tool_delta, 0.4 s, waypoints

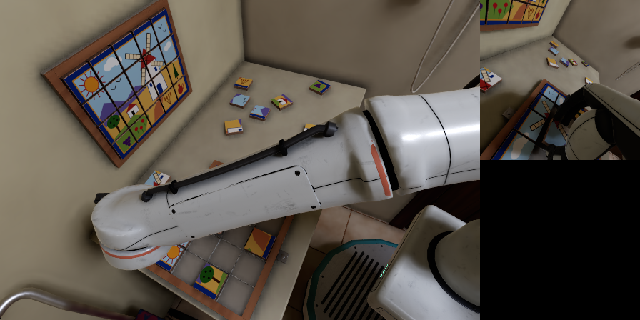R -106 544 254, 0 100 0, 48 0 88, 50, tips 21 33 176, 34 103 178, 9 104 177, -14 61 79, -31 60 72. Base. Camera 1437, -6 79 60, 100 8 0

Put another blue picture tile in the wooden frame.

R505498519500500501499t500499500i500501500m500501500r500499500l501500500 B501501500
